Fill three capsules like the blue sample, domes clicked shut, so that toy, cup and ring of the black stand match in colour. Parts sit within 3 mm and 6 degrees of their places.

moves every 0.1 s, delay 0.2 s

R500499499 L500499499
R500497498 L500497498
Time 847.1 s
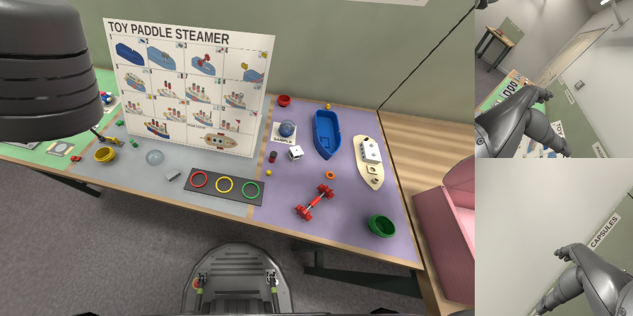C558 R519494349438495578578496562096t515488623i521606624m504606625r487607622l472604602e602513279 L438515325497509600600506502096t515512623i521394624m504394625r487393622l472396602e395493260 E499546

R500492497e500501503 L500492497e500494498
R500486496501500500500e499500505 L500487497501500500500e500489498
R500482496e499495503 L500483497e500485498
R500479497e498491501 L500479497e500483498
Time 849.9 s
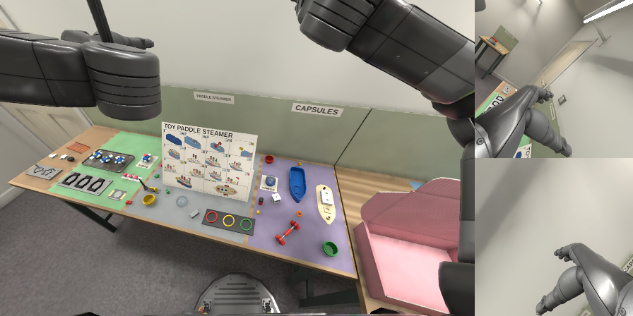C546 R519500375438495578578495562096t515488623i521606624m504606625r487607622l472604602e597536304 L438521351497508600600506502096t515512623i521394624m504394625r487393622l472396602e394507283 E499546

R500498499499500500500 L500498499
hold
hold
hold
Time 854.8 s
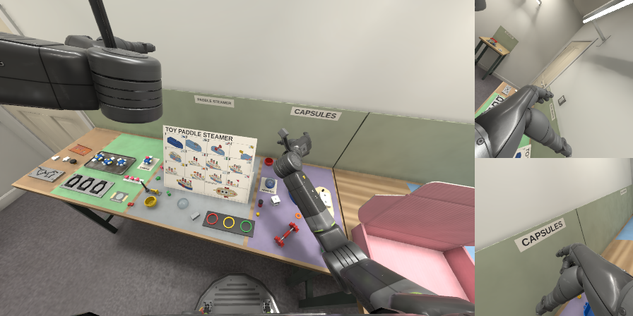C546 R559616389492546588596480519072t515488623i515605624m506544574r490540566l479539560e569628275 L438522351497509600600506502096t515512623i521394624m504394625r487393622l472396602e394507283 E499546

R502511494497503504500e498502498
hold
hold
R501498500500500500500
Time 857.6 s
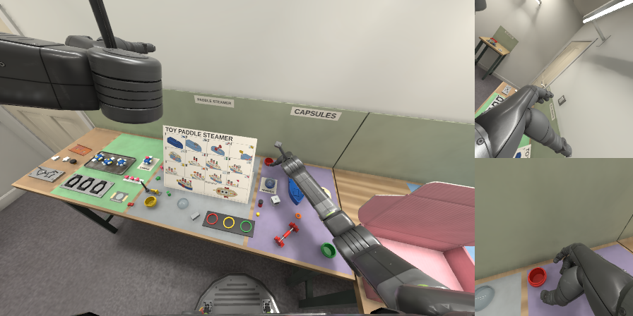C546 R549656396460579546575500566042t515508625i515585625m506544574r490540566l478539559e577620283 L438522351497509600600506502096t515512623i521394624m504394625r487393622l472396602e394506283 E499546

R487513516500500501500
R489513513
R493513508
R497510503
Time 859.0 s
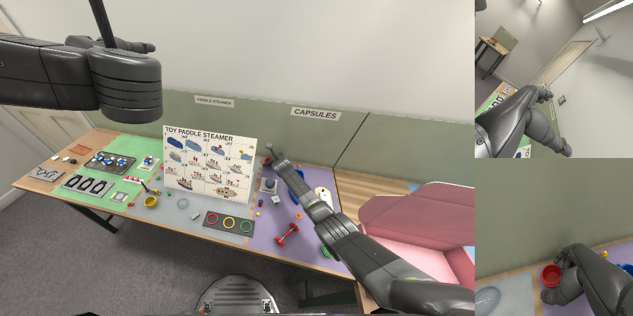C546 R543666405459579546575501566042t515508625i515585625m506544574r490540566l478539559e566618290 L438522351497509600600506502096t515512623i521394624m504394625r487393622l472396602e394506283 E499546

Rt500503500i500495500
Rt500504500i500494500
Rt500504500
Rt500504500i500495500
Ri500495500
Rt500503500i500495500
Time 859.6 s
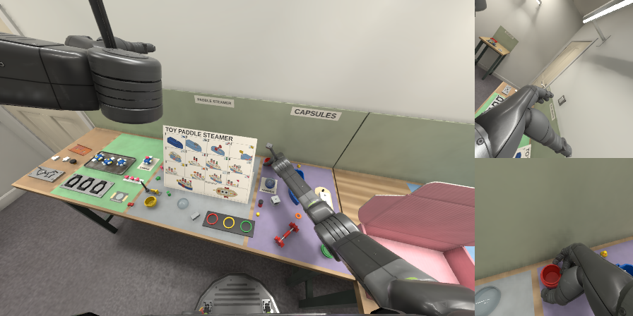C546 R543666404459579546575501566036t515511625i515581625m506544574r490540566l478539559e566618290 L438522351497509600600506502096t515512623i521394624m504394625r487393622l472396602e394506283 E499546

Rt500504500i500496500
Rt500502500i500498500
Rt500506499i500494499m500500498r500500498l501500499
Rt501510499i501490499m500500497r500500497l501500497
R501497499t501511498i501489498m500500497r500500497
R501491499t500512498i501488498m500500497r500500497l501500497
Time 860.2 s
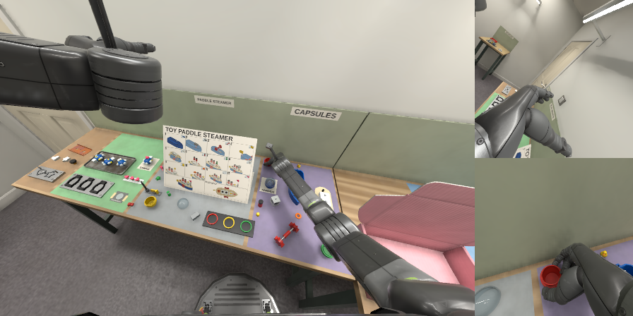C546 R543666404459579546575501566031t515514625i515576625m506544574r490540566l479539559e566618290 L438522351497509600600506502096t515512623i521394624m504394625r487393622l472396602e394506283 E499546

R500483497t500513498i501488498m500500497r500500497
R500475493500498500500m500500497r500500497l500501498
R499471485500495500500t501512499m500500497r500500497l500500498e522502490
R497474469500490500500e533506480
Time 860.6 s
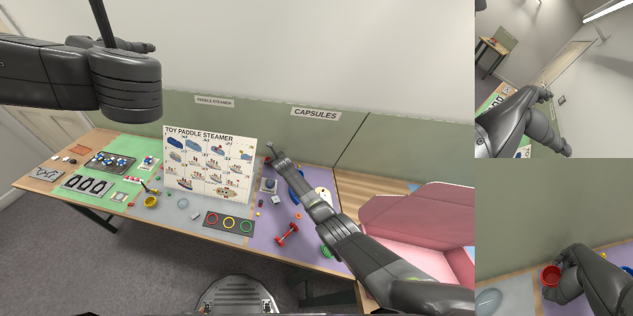C546 R543663404459579546575501566029t515515624i515574625m506544570r490540562l479539556e567618290 L438522351497509600600506502096t515512623i521394624m504394625r487393622l472396602e394506283 E499546

R495479456500485500500m500500497r500501497l500501498e539507471
R493481450500482500500e541503468
R492482449500482500500m500500497l500501498e539498470
R490483448500483501500m500501498r499501499l500501499e537495472
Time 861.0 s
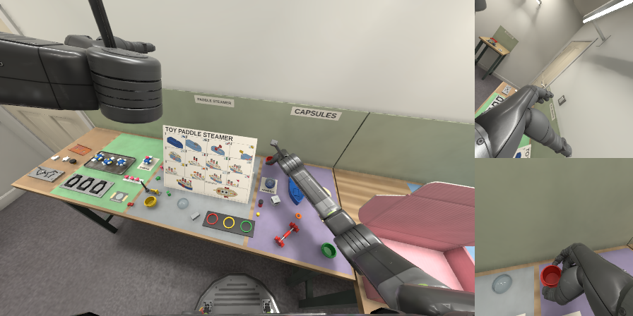C546 R541651392453579540566500576029t515515624i515574625m506544566r490540559l479540553e580620281 L438522351497509600600506502096t515512623i521394624m504394625r487393622l472396602e394506283 E499546

R487485451500484501500e533493475
R484486450500484500500
R481487451500484500500m500501499r500501499l500501499
R477489452499485501500
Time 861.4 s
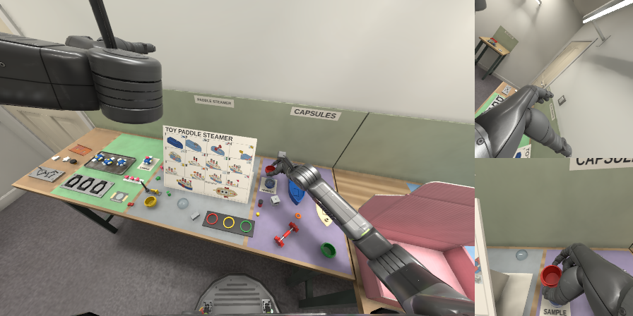C546 R536644370445579528545500589029t515515624i515574625m506545563r490541557l478541551e596619269 L438522351497509600600506502096t515512623i521394624m504394625r487393622l472396602e394507284 E499546

R473492455499486501500
R468496459500486500500
R462500463500485500500
R457505471500484500500e491506505
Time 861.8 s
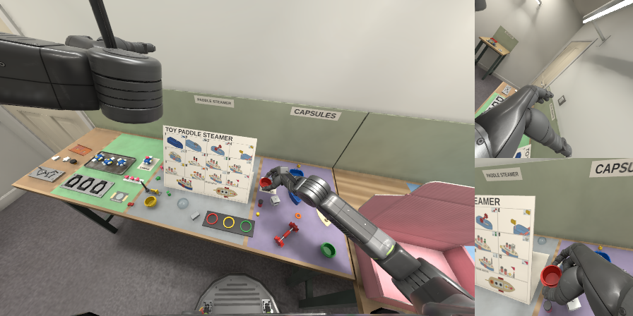C546 R526639349440579515524500597030t515515624i515574625m506546563r490542556l478542551e603617261 L438522351497509600600506502096t515512623i521394624m504394625r487393622l472396602e394507284 E499546

R453509478500484501500e484508512
R452513485500485500500e477510515
R451514490500486500500e473510517
R453515492500487500500
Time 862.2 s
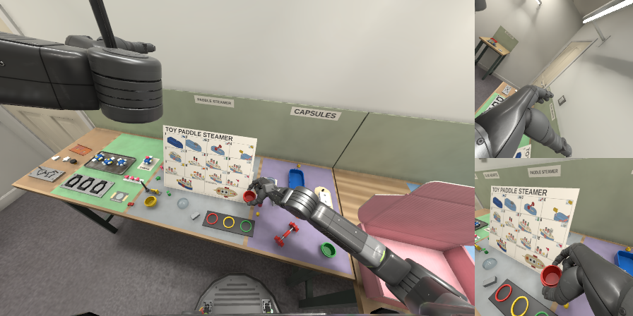C546 R507641335438579501501500600030t515515624i515574625m506546563r490542556l478542551e599619263 L438522351497509600600506502096t515512623i521394624m504394625r487393622l472396602e394506284 E499546

R457515493500488500500
R465511495500490500500
R474508496500492500500
R484505497500495501500
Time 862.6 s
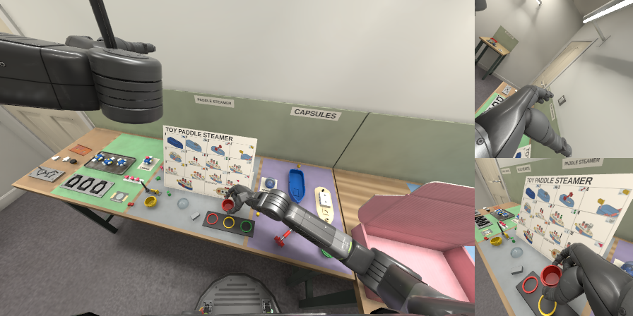C546 R487649331440579488481500598030t515515624i515575625m506546563r490542556l478542551e587624270 L438523351497509600600506502096t515512623i521394624m504394625r487393622l472396602e394507284 E499546

R492503498
R497500499
R499499499500500500500
hold
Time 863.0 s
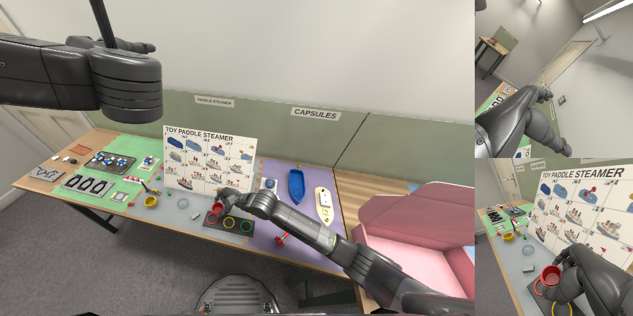C546 R478652330441579483473500596030t515515624i515574625m506546563r490542556l478542551e581625273 L438523351497509600600506502096t515512623i521394624m504394625r487393622l472396602e394507284 E499546

hold
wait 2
R502499500
hold
hold
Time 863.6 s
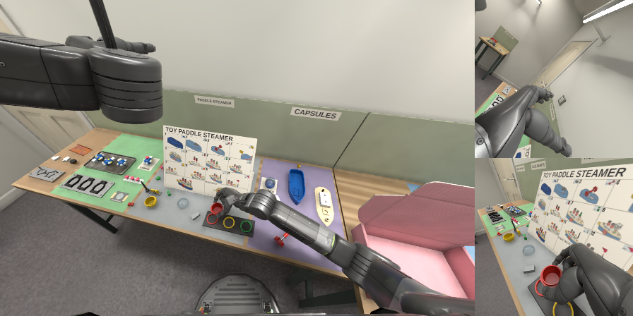C546 R478652329441579483472500596030t515515624i515574625m506546563r490542556l478542551e581625273 L438523351497509600600506502096t515512623i521394624m504394625r487393622l472396602e394507284 E499546

R494506496
R488513493
R486518492
R488520492
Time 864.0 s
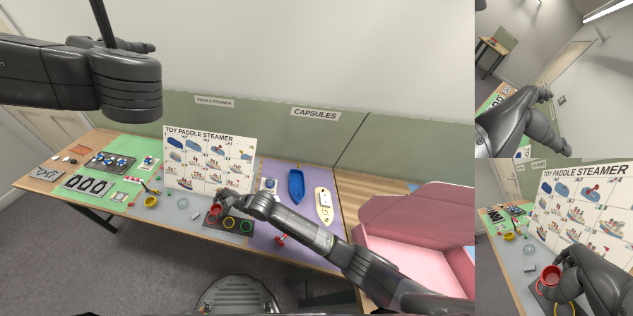C546 R477653329441579483472500596030t515515624i515575625m506546563r490542556l478542551e580625273 L438522351497509600600506502096t515512623i521394624m504394625r487393622l472396602e394507284 E499546

R493519495
R497515498
R500510499
R501506500
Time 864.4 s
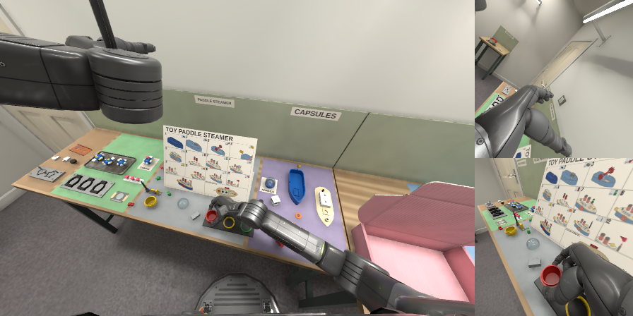C546 R472662326441579483472500596030t515515624i515575625m506546563r490542556l478542551e575628270 L438523351497509600600506502096t515512623i521394624m504394625r487393622l472396602e394507284 E499546

R501502500
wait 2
Rt500506499i501494499
Rt499500500i500499500
Rt500499500i500501500
Rt500498500i500502500
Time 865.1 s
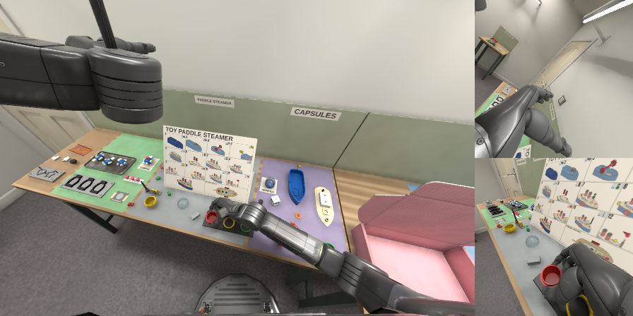C546 R472665326441579483473500596030t515515624i515575625m506546563r490542556l478542551e575629269 L438523351497509600600506502096t515512623i521394624m504394625r487393622l472396602e394507284 E499546

Rt500498500i500502500
Rt500497500i500502500
Rt500495500i500507500m500499504r500500503l500498503
Rt500497500m500498507r500499504l500499503
Rm500498507r500497504l501498506
Rm500499507r500499505l501499503
hold
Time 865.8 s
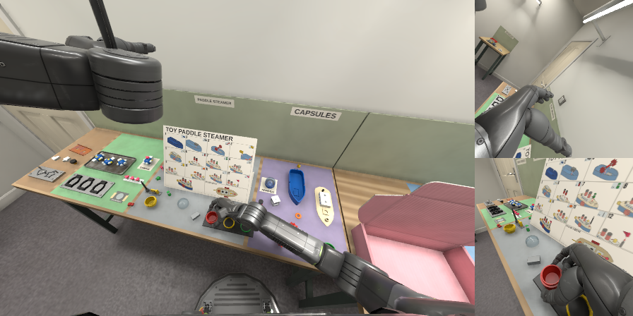C546 R472665326441579483473500596039t515509624i515583625m506544566r490542559l478541553e575629269 L438523351497509600600506502096t515512623i521394624m504394625r487393622l472396602e394507284 E499546

R500498500m500500503r500500504l500500502
R501492500r500500502
R504483500r500500502e506496506
R512478498500503500500l500500502
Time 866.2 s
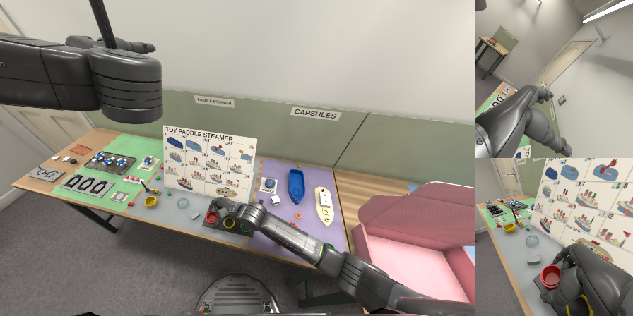C546 R472665326441579483473500596040t515509624i515584625m506543573r490540564l478540556e574629269 L438522351497509600600506502096t515512623i521394624m504394625r487393622l472396602e394507284 E499546

R523480492500508501500r500500501
R532486486501513502500m500500501
R538494483501516502500l501499501
R541498481501518502500
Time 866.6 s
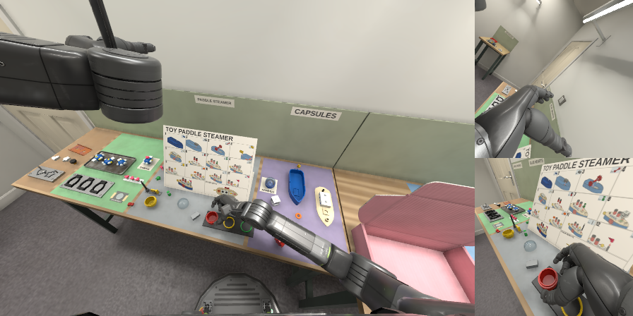C546 R477657325439578487478500598040t515509624i515584625m506543574r490540566l478540559e579628266 L438522351497509600600506502096t515512623i521394624m504394625r487393622l472396602e394506283 E499546

R540499481501519501500
R540499481501519501500e513498446
R539499480501518502500e512494446
R539498480501518502500e508491445
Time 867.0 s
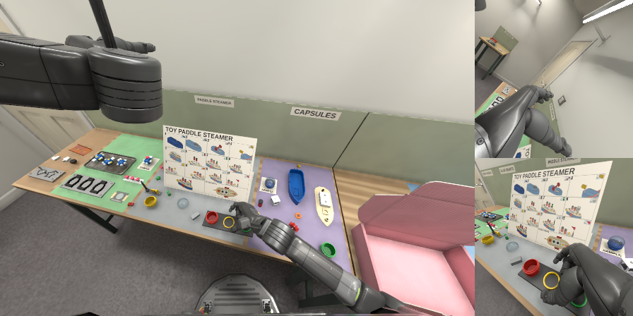C546 R492655319436577502501498600040t515509624i515584625m506543574r490540566l479539560e586631244 L438522351497509600600506502096t515512623i521394624m504394625r487393622l472396602e394507284 E499546

R539498479501518501500e503489444
R539498479501519501500e499485443
R538497479502519502500e496482444
R538497478502519502500e492479445
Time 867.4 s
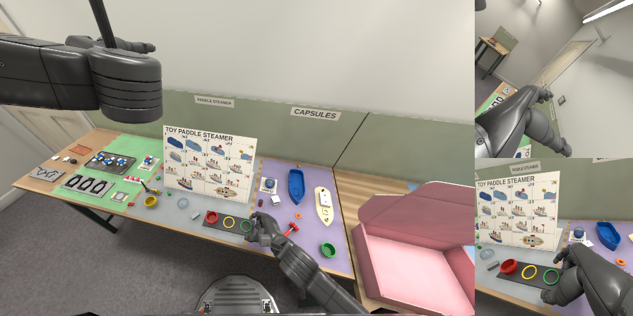C546 R511654310438575523532497595040t515509624i515584625m506543574r490540566l479539560e590627221 L438522351497509600600506502096t515512623i521394624m504394625r487393622l472396602e394507284 E499546

R538497478501519502500
R537497479501519502500
R538498479501519501500
R537498480501518501500e479473459
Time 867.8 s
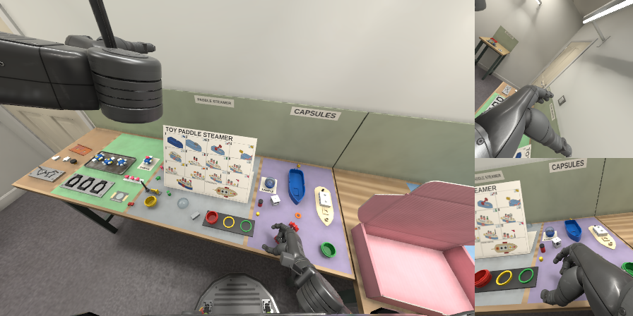C546 R528652301445573542557496582040t515509624i515584625m506543574r490540566l479539560e588617197 L438522351497509600600506502096t515512623i521394624m504394625r487393622l472396602e394507284 E499546

R538499481501519502500e478473464
R539499482501519502500
R538500484501519501500
R539502485500519502500e481483482
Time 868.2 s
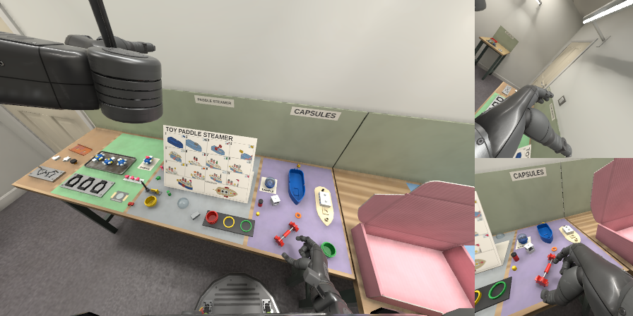C546 R546651292457570557578497563040t515509624i515584625m506543574r490540566l479539560e579605179 L438522351497509600600506502096t515512623i521394624m504394625r487393622l472396602e394506284 E499546

R539504487501519502500e493488490
R540506490501518501500e497493495
R538508493501517501500e498499499
R534508495501515501500e501502502
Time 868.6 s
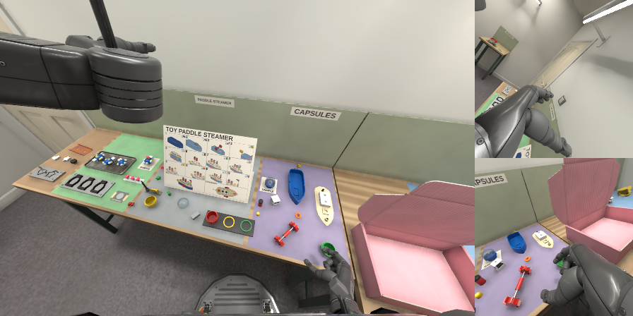C546 R564651286473569568592498538040t515509624i515584625m506543574r490540566l479539560e572597171 L438522352497509600600506502096t515512623i521394624m504394625r487393622l472396602e394507284 E499546

R527506497500513501500e499504502
R519504499500509501500
R512502500500505500500
R506501500500503500500
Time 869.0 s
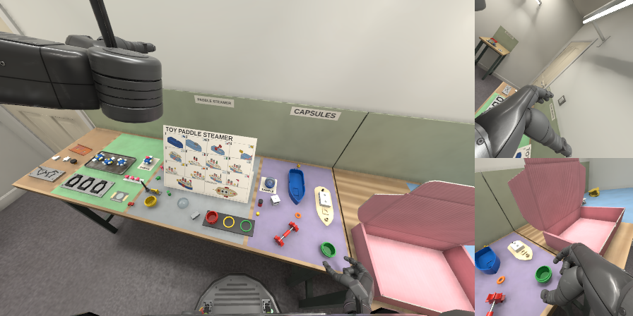C546 R579654283488567573599500516040t515509624i515584625m506543574r490540566l479539560e571598171 L438522352497509600600506502096t515512623i521394624m504394625r487393622l472396602e394507284 E499546

hold
R500500501
hold
hold
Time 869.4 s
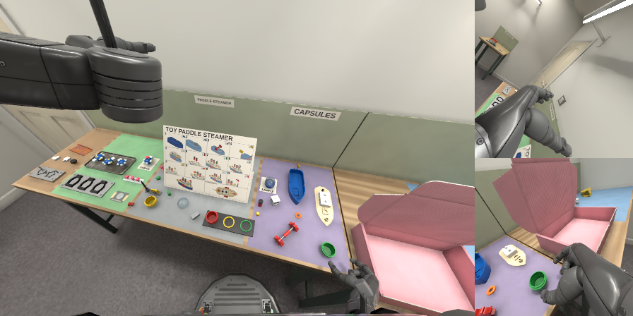C546 R583655282492567574599500511040t515509624i515584625m506543574r490540566l479539560e570598171 L438522352497509600600506502096t515512623i521394624m504394625r487393622l472396602e394507284 E499546

hold
hold
R499500502
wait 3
R499504509
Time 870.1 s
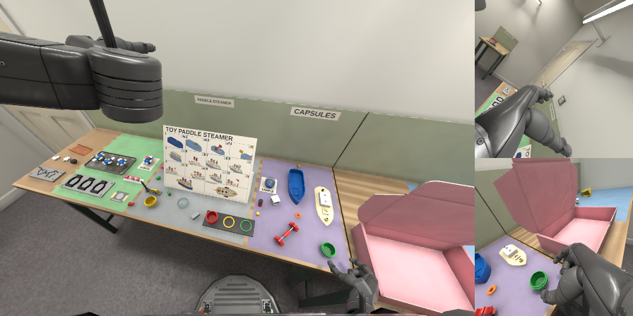C546 R582655283492567574599500511040t515509624i515584625m506543574r490540566l479539560e570599171 L438522352497509600600506502096t515512623i521394624m504394625r487393622l472396602e394507284 E499546

R498509517
R497513522
R497516523499501500500e501525520
R498516519
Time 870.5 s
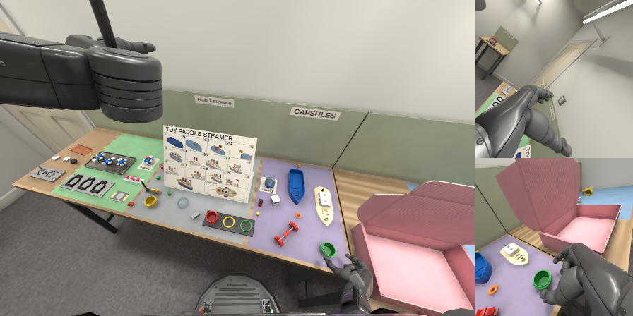C546 R582658287492567574599500511040t515509624i515584625m506543574r490540566l479539560e570603174 L438522352497509600600506502096t515512623i521394624m504394625r487393622l472396602e394507284 E499546

R499514512
R499511506
R499507503
hold
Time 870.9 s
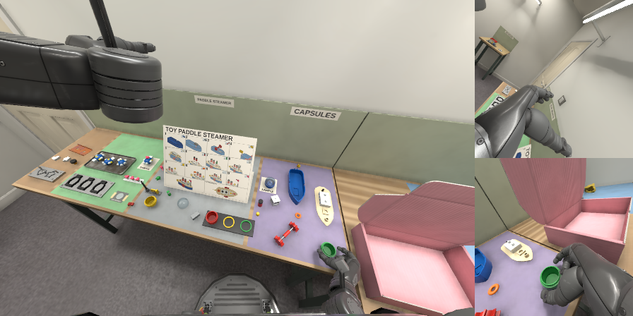C546 R581664294492567573599500510040t515509624i515584625m506543574r490540566l479539560e569612181 L438522352497509600600506502096t515512623i521394624m504394625r487393622l472396602e394507284 E499546

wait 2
Rt500505500i500495500
hold
Ri500495500
Rt500504500i500495500
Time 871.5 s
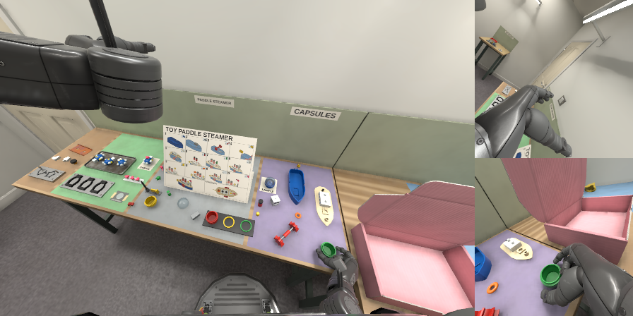C546 R581666294492567573599500510038t515510624i515583625m506543574r490540566l479539560e569613182 L438522352497509600600506502096t515512623i521394624m504394625r487393622l472396602e394506284 E499546

Ri500495500
Rt500504500i500495500
Rt500502500i500497500l500500499
Rt500507499i500494499m500500498r500500498l500500498
